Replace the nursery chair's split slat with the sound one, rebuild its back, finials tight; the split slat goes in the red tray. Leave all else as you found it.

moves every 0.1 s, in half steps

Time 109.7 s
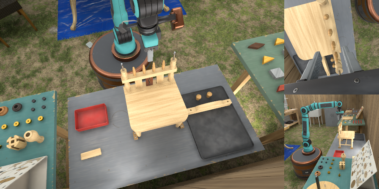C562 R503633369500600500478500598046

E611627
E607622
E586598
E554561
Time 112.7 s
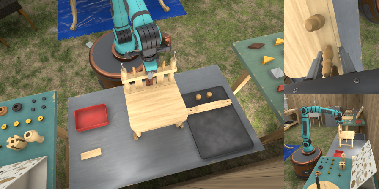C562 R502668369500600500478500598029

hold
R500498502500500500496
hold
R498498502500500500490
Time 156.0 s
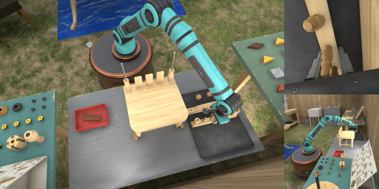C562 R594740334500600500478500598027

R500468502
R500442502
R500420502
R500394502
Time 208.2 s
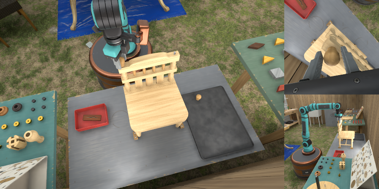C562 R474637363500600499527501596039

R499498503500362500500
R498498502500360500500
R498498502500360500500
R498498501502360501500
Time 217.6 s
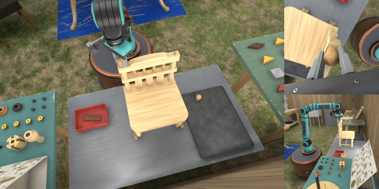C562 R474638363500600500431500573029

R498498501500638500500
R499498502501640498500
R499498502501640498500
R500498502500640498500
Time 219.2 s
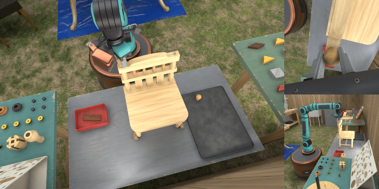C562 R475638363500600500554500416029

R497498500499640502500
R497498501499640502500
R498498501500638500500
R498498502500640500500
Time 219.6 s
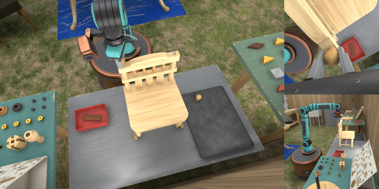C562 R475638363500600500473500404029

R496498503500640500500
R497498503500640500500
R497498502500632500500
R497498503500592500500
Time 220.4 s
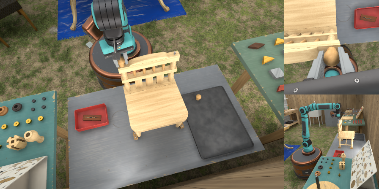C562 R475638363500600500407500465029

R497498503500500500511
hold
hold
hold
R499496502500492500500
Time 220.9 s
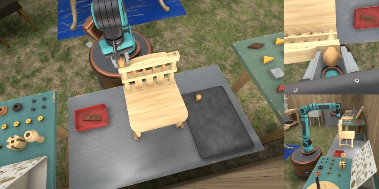C562 R474638363500600500406500465040

R499496502500454500500
R499496502500408500500
R499498502500374500500
R498498503500362500500
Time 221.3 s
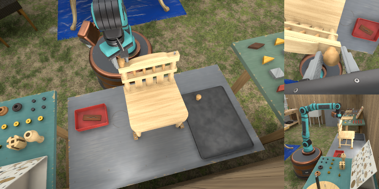C562 R474638363500600500429500429040

R497498503500362500500
R498498504500360500500
R499498503500360500500
R498498502498360500500
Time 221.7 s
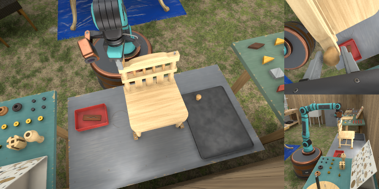C562 R474638363500600501505501400040

R498496502498362500500
R497496503498362499500
R498496504500362500500
R499498502500360500500
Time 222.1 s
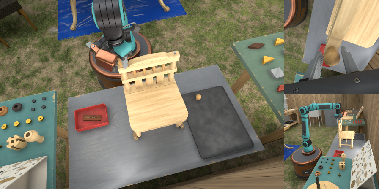C562 R474638363499600500577501436040

R498498501500360500500
R498498501499360498500
R499496502499362498500
R498496502500362498500
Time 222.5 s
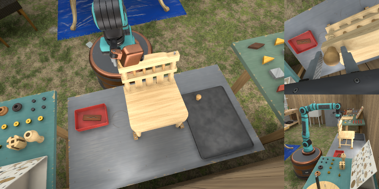C562 R474638363499600500599501515040

R500498502500362500500
R499498502500360500500
R498498503500360500500
R497496503500360500500
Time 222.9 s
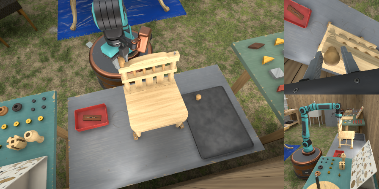C562 R474638363500600499555501583040

R498496504500362500500
R499498503500362500500
R498498502502360500500
R498498502502360500500
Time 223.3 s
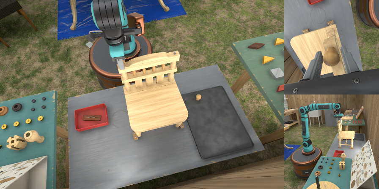C562 R474638363500600499476501597040

R498498501502360501500
R499498502499362502500
R499496502499362502500
R500496503498368501500
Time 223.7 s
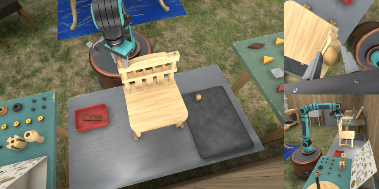C562 R474638363500600500412500547040

R499496503500406500500
hold
hold
R498498502500498500460
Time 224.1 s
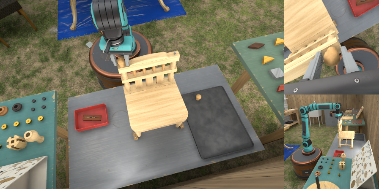C562 R475638363501600500400501508040

hold
hold
hold
R498498502500508500500
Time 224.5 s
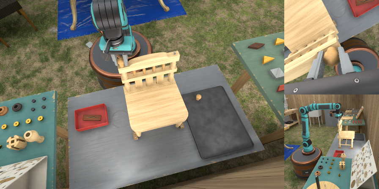C562 R474638363500600500400500507029

R498498502500548500500
R498498502500592500500
R498498502500626500500
R499498503500636500500
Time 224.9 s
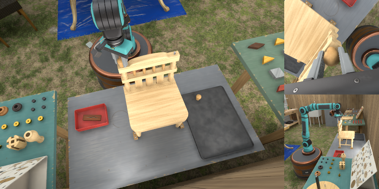C562 R474638363500600500418500557029

R499498503500638500500
R498498501500638500500
R499498502500640500500
R499498502500640500500
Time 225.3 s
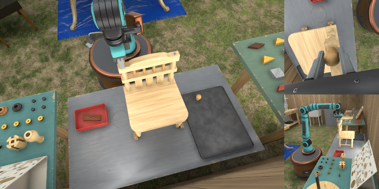C562 R474638363500600500487500599029

R500498502500640500500
R498498502500638500500
R498498502500640498500
R498498501499640498500
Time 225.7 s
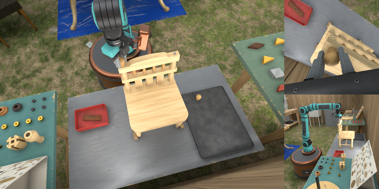C562 R474638363499600500565500576029

R498498501499640498500
R499498501499638499500
R499498502498638499500
R499498502498640499500
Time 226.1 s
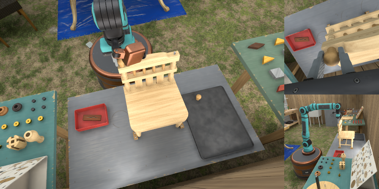C562 R474638363500600500600500504029

R498498502500640500500
R498498500500640500500
R498498501500638500500
R498498501498640501500
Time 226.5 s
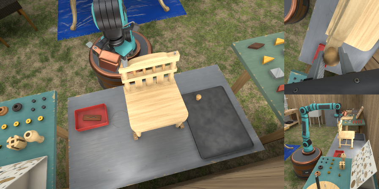C562 R475638363500600501570501428029

R498498501498640501500
R497498500499640502500
R497498501500638500500
R498498501500638500500
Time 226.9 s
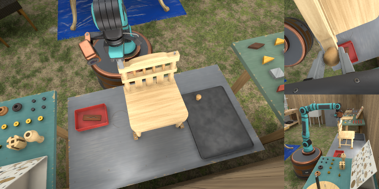C562 R475638363500600501494501400029

R496498502500640500500
R496498503500640500500
R496498501500640500500
R497498502500632500500
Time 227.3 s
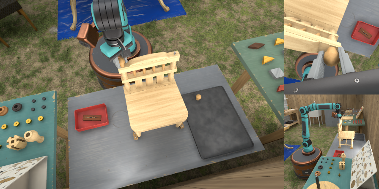C562 R475638363500600500422500438029

R497498503500592500500
R498498503500548500500
hold
hold
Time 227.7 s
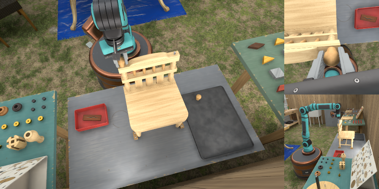C562 R475638363500600500407500464029

hold
R497498503500500500511
hold
hold
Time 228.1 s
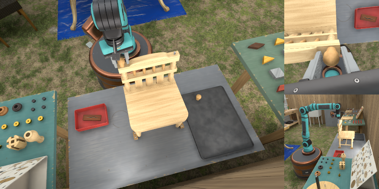C562 R474638363500600500407500464040

hold
R499498502500492500500
R499498502500454500500
R499496502500412500500
R499496502500378500500
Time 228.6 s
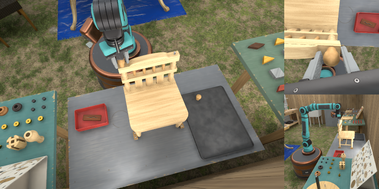C562 R474638363500600500417500445040

R498496503500366500500
R497498503499364501500
R498498504498364501500
R499498503498364501500
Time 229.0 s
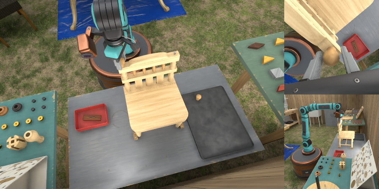C562 R474638363500600501482500402040

R498498502500364500500
R498498502500364498500
R498496501500364498500
R498496504498364499500
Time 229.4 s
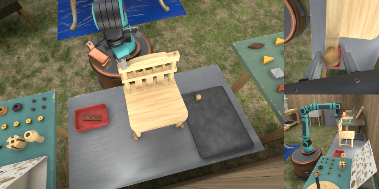C562 R474639363500600501559501419040

R498496503498364499500
R498498504499364499500
R498498501500366500500
R498498501500366500500
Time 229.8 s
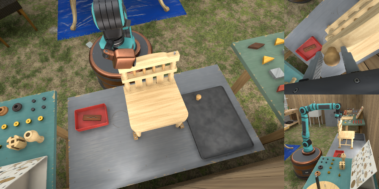C562 R474638363500600500599500488040

R498496502500372500500
R498496502500408498500
hold
R499498502
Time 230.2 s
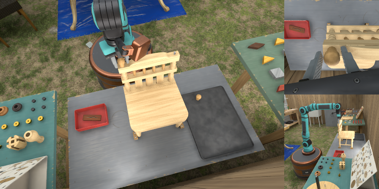C562 R474638363500600500589500546040

R499498502500500500460
hold
R498498504500500500500
hold
hold
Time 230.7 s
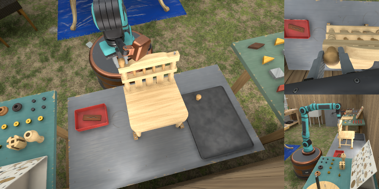C562 R475638363500600500589500546029

hold
R498498504500544500500
R498498504500586500500
R496498503500620500500
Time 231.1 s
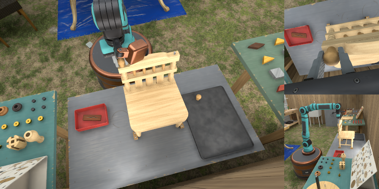C562 R474638363500600500598500518029

R497498503500628500500
R498498502500630500500
R498498502500628500500
R499498502500610500500
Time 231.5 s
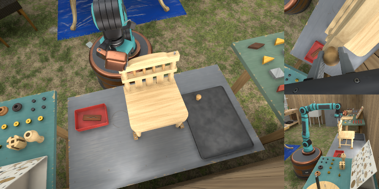C562 R474638363500600500584500445029

R499498503500590500500
R498498501500576500500
R497498503500570500500
R498498503500570500500
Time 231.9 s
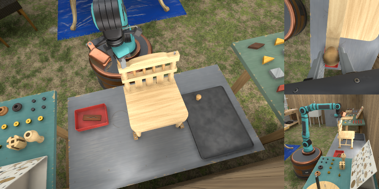C562 R474638363500600500550500413029

R498498503500570500500
R499498502500570500500
R499498502500568500500
R500496502500554500500
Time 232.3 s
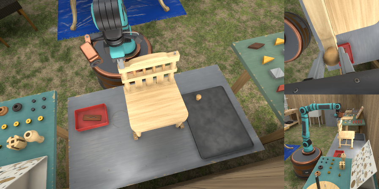C562 R474638363500600500511500401029

R498496502500540500500
R498498502500490500500
hold
hold
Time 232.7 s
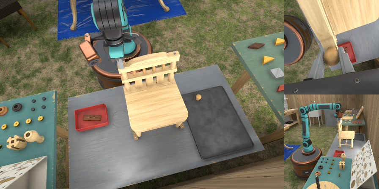C562 R474638363500600500510500401029

hold
hold
R500498502500512500500
R500498502500524500500
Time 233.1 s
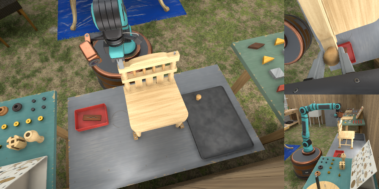C562 R474638363500600500508500400028

R500498502500536500500
R498498502500536500500
R498498502500526500500
hold
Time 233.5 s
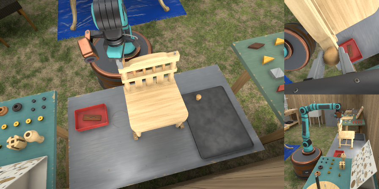C562 R474638363500600500491500400029

hold
hold
R498498502500504500517
hold
hold
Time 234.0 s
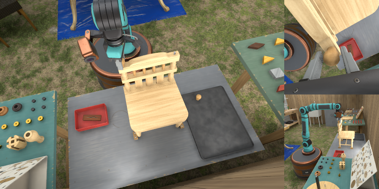C562 R474639363500600500490500401046

hold
hold
hold
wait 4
R500476504
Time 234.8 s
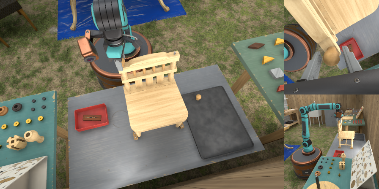C562 R474639363500600500489500401046

R507454505498498500500
R523434508498488500500
R545432509500476500500
R572442514500464500500
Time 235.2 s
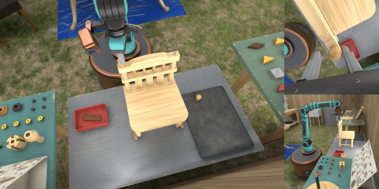C562 R479628364500600500497500400046

R591456516500458498500
R608472521500454498500
R619484524500454498500
R626494524500454500500
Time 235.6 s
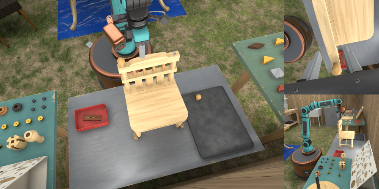C562 R498624367500600500524500403046

R626498523500454500500
R625500522501454498500
R624502522501454498500
R624500523501454498500
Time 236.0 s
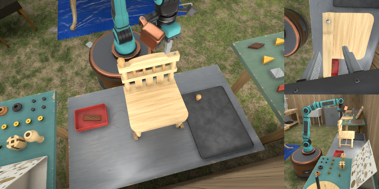C562 R520624371499600500550500413046

R622500523499454497500
R617508521499454497500
R614516517500454497500
R606528514501454498500
